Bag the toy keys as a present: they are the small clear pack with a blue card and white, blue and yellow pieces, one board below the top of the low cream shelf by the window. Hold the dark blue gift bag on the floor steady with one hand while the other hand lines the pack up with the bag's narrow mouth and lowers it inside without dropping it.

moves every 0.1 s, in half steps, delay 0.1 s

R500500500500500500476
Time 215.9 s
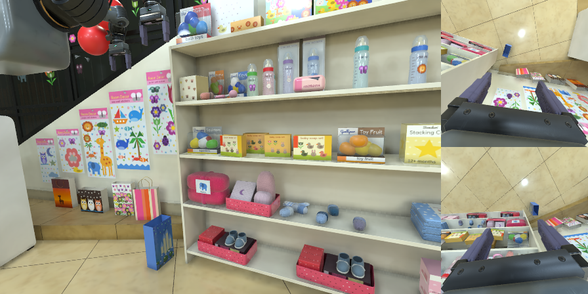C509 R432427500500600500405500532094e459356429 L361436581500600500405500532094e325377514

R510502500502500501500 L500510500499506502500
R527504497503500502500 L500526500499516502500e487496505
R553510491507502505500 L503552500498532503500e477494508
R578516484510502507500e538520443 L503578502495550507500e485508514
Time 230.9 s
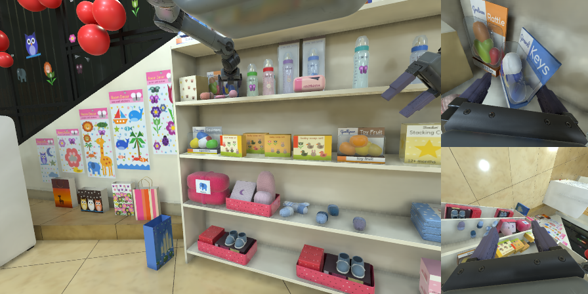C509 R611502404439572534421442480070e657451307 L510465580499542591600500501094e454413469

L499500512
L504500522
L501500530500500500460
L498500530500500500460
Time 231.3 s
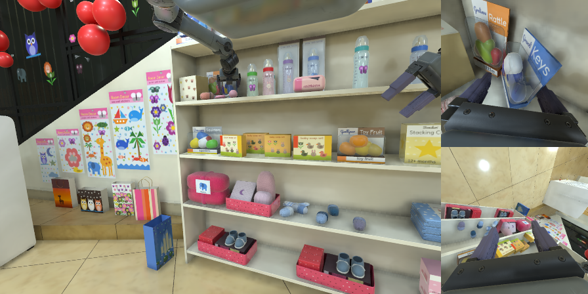C509 R611502404439572534421442480070e657451307 L509465582499542591600500501094e455413469

L499500526500500500460
L498500516
L497500508500498500500
L498500503500498500460
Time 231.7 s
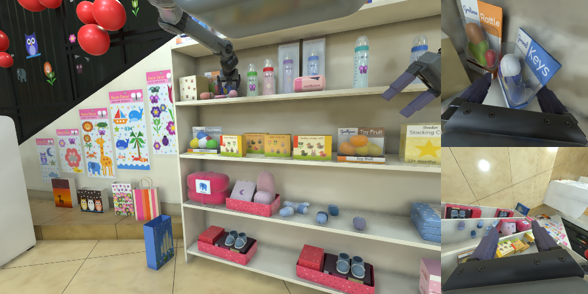C509 R611502404439572534421442480070e657451307 L509465587500542591600500500087e459414470

L499500502500500500468
L499500502500500500500
hold
L506500502
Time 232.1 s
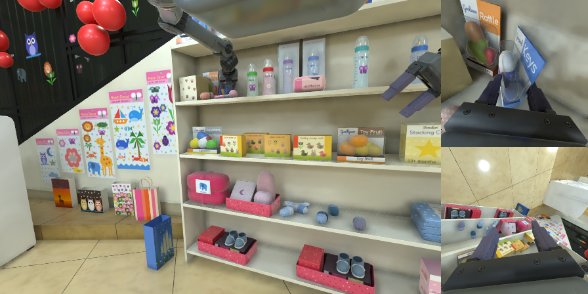C509 R611502404439572533421442480070e657451307 L508465587498542591600500503053e459414470

L506500495
L508500486
L511500481e485490497
L512500479e487488498
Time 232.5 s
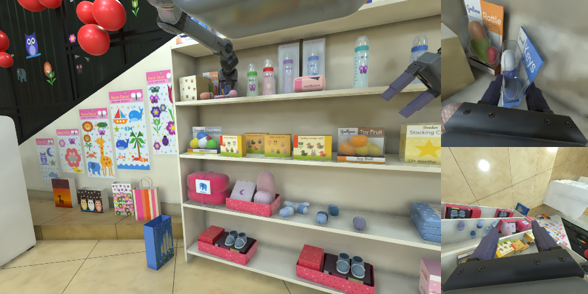C509 R611502404439572533421442480070e657451307 L507465585496542591600500504048e457414470

L508500479
L505500476
L503500478
L502500484
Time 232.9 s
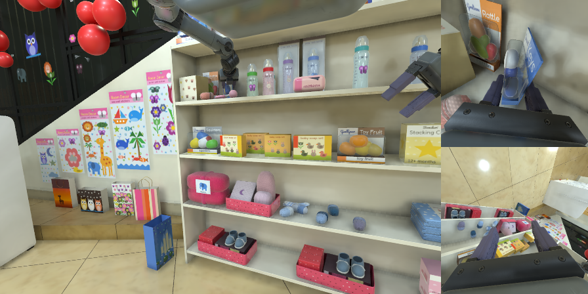C509 R611502404439572534421442480070e657451307 L509465580498542591600500502045e454412469

L501500488500500500495
hold
hold
hold
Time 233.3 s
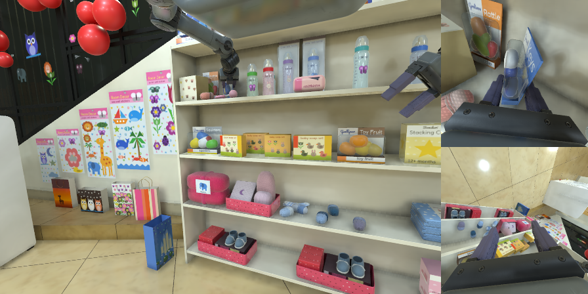C509 R611502404439572534421442480070e657451307 L509465578499542591600500502045e452412468

hold
hold
L498500499500500500525
hold
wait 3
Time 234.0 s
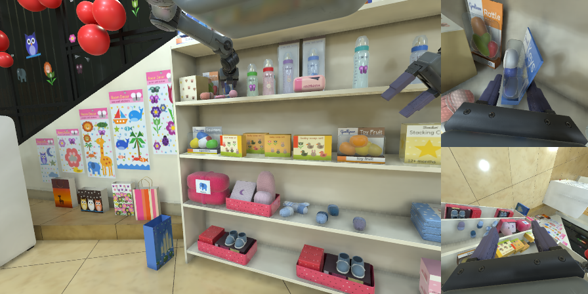C509 R611502404439572534421442480070e657451307 L509465578499542591600500502061e452412468

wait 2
L502500501
L501500506
L500500514
L500500524500500500471
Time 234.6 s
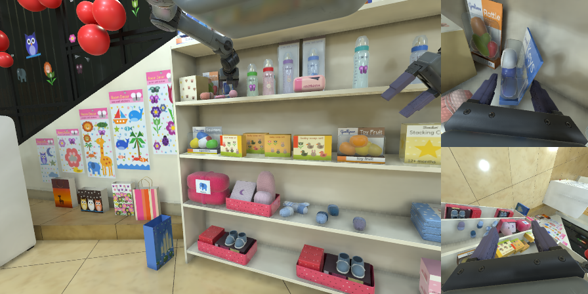C509 R611502404439572534421442480070e657451307 L509465578499542591600500502070e452412469

L500500527
L499500522
L499500512
hold
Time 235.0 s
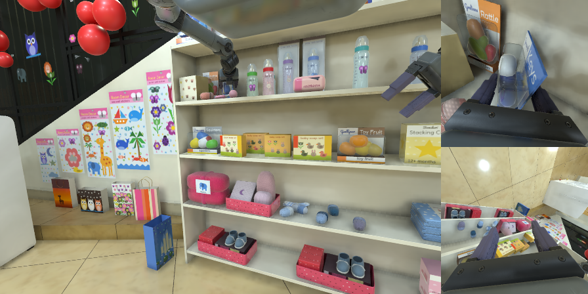C509 R611502404439572534421442480070e657451307 L509465583499542591600500502069e456413469

hold
hold
hold
hold
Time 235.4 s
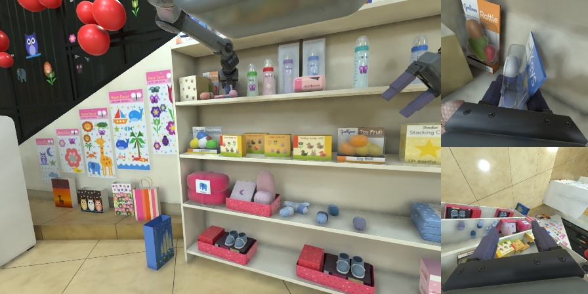C509 R611502404439572534421442480070e657451307 L509465584499542591600500502047e456413469

L500500500500500500493
L500500500500500500504
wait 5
L501498496
L501494491
L500486486503500500500
L501478481507500500500
L501464481517500500500
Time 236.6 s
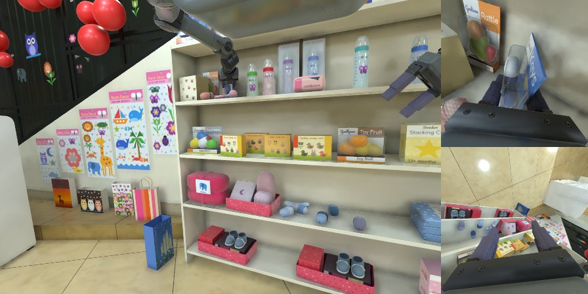C509 R611502404439572534421442480070e657451307 L509464582499541591600500502047e455412469

L500452483524500500500
L497448476527502500500
L495452465526506501500
L492470445517510500500
